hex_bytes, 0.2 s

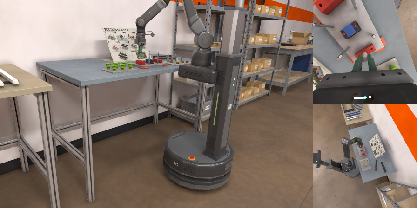R -109 212 1703, 0 100 0, 30 0 -95, 17. Base. Camera 1153, 1 33 94, 100 -5 0

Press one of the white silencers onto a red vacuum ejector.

80C80683C800800800FF3800800800
